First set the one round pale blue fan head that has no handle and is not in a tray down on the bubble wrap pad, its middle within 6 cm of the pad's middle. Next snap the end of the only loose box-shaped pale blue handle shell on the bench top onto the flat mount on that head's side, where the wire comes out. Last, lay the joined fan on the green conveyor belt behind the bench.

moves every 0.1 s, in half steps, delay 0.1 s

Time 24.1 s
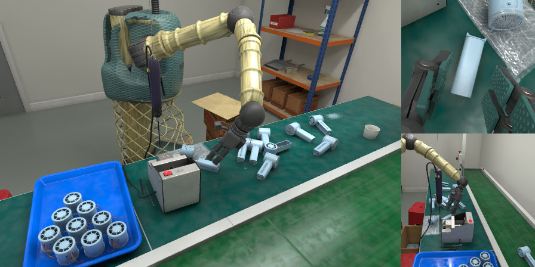C531 R521647457454587519538500592046e544539550

R475546510
R479540508
R485528508
R489518506
R495508503
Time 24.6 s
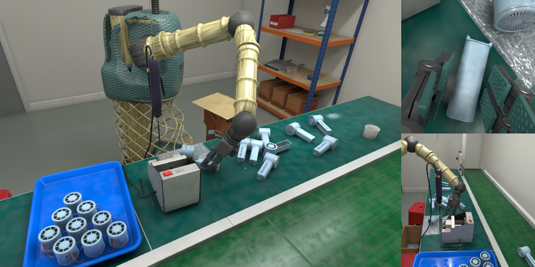C531 R516658459454586520539500592043e545544548

hold
R501498501
R501498501499500499473
hold
R499498501500500500500
hold
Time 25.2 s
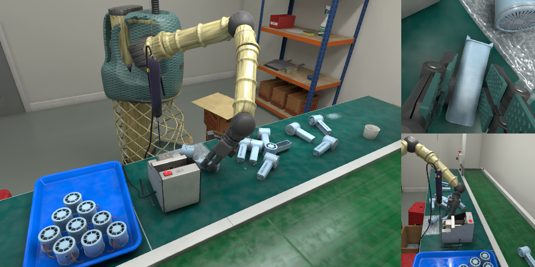C531 R515658459454587519539501592028e545544549

hold
hold
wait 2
R501470501497502500500
R500444500493506502500
R500450500488514505500
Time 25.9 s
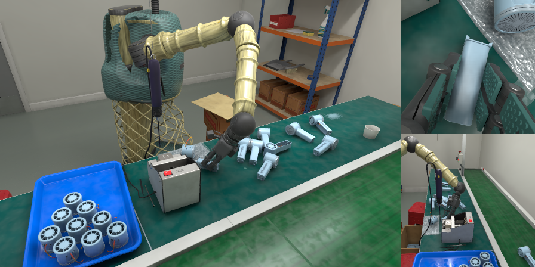C531 R515657459454587519540501592028e545543549

R499474501482522508500
R500492500477524511500
R499494499474526511500
R499494499474526511500
R499494499475526510500
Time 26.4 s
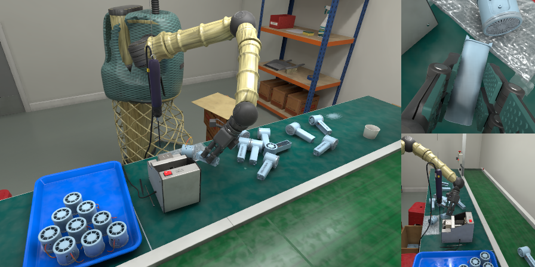C531 R515649459451586512556520581028e549545558

R499498499474526511500
R500498500474528511500
R499496501474528511500
R497494500475526510500
R499496499475526510500
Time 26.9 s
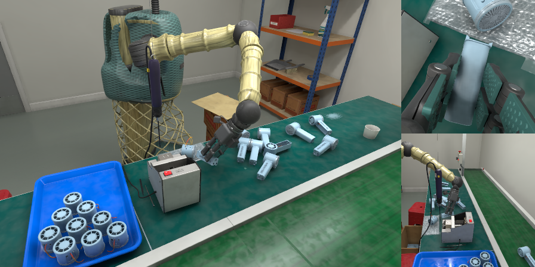C531 R515648459445583505570543556028e554556566

R499496499474526511500
R497496500474526511500
R500494500475526510500
R500496500475528510500
R497496500474528511500
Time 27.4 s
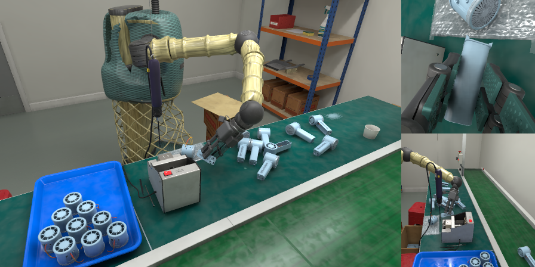C531 R515647458438579500576560525028e557568573

R497496500474526511500
R499494501474526511500
R497494500475526510500
R494494500475526510500
R495492503474528511500
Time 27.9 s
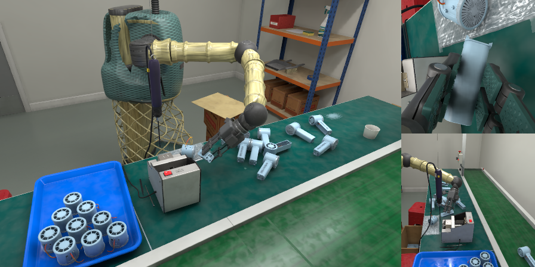C531 R514646458431572498572569490028e559580576

R496490504474528511500
R495492503475526510500
R495494503475526510500
R495492503474526511500
R495492506474526511500
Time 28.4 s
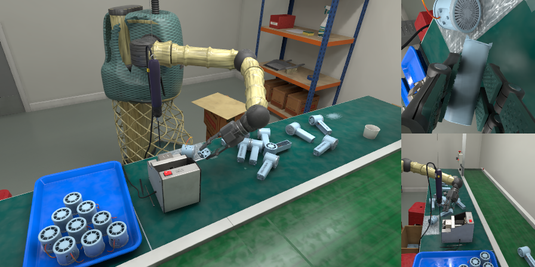C531 R513644459424565500559568457028e559591577

R496492504475528510500
R495492503475528510500
R495492503475526510500
R495492503474526511500
R495492503474528511500
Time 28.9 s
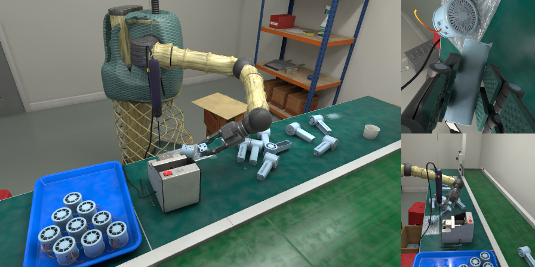C531 R511642460419559505538559428028e558600576

R495492503475528510500
R495494503475526510500
R496492507475526510500
R495486517475528510500
R495476530475528510500
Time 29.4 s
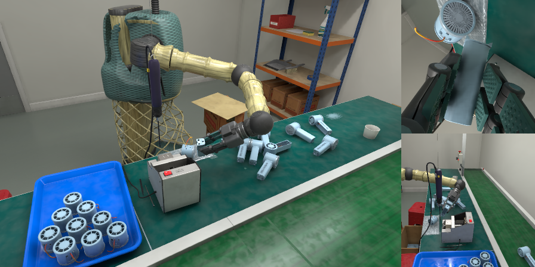C531 R510640461416553513512541410028e557608573

R491466551475526510500
R489462566477524511500
R486476560482520508500
R480498546488514505500
R467512527495508503500
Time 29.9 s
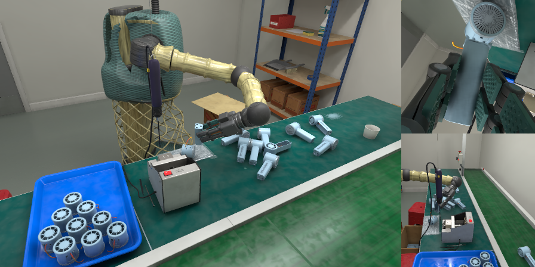C531 R508633474416550520488520403028e557611581

R456514517
R447508511
R445500510
R451492504
R462486498
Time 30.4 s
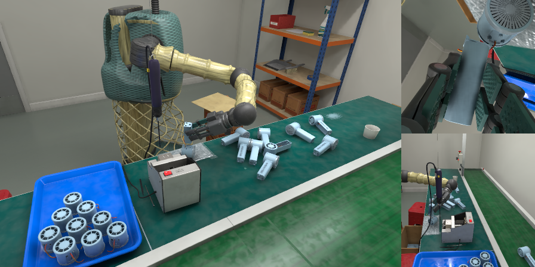C531 R496635479416549522485518403028e557615585

R479488497
hold
hold
hold
R506484481
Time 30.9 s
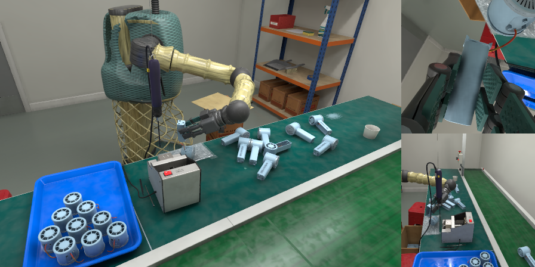C531 R490633479416549522485517403028e557614584

R511470464
R512474463
R508486473
R506494487
R501498496
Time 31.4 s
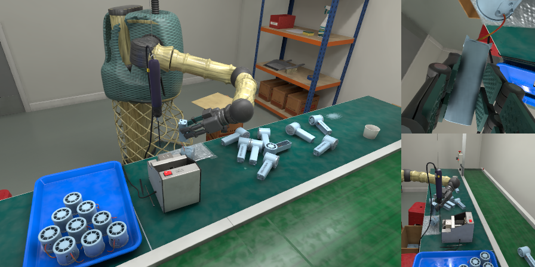C531 R493629472416549522485518403028e557611577

hold
hold
hold
hold
hold
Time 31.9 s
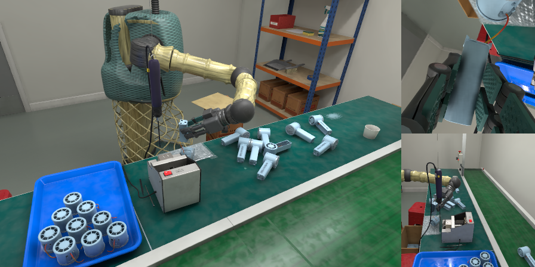C531 R493629471416549522485517403028e557611576

hold
hold
hold
hold
hold
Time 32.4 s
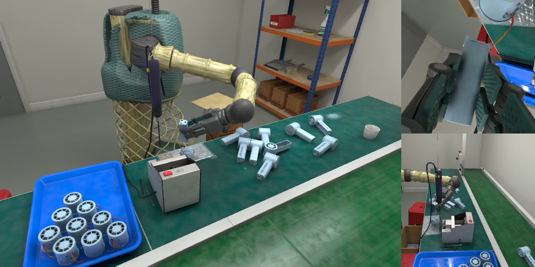C531 R493629471416549522485517403028e557611576

hold
hold
hold
hold
hold
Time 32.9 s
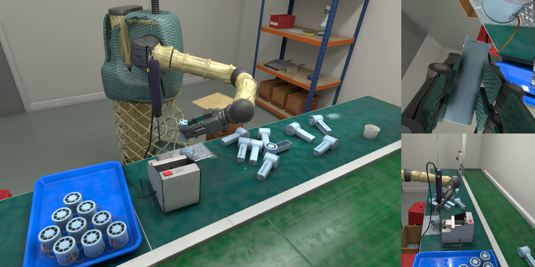C531 R493629471416549522485517403028e557611576

hold
hold
hold
hold
hold
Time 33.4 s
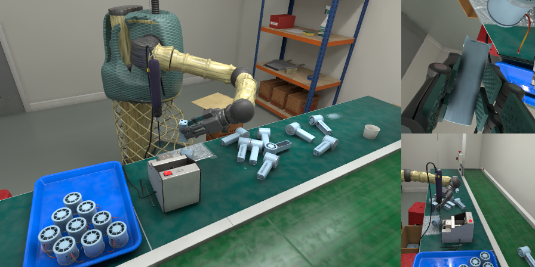C531 R493629471416549522485517403028e557611576

hold
hold
hold
hold
hold
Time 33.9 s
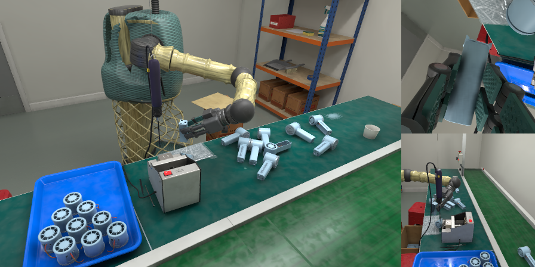C531 R493629471416549522485517403028e557611576

hold
hold
hold
hold
R501500501501498499500
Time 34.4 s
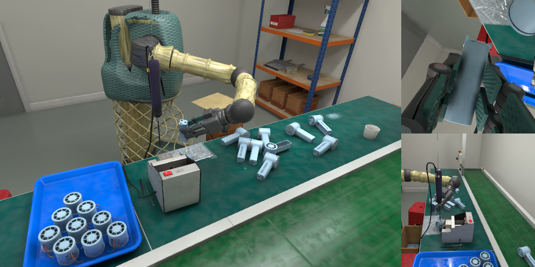C531 R493629471416549522485517403028e557611576

R505502497509490492500
R511504491518480486500
R512504489522476482500
R514506491520476480500
R514506491520476480500
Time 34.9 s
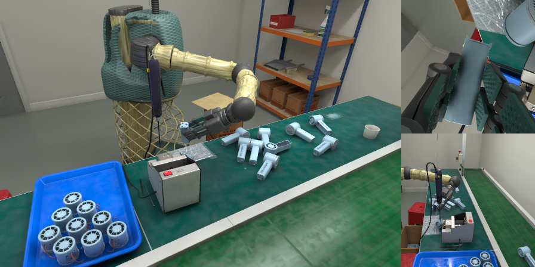C531 R495629469418554518498529404028e558605577

R514506491522476482500
R514506491522476482500
R514504491520476480500
R512506489520476480500
R512506489520476480500
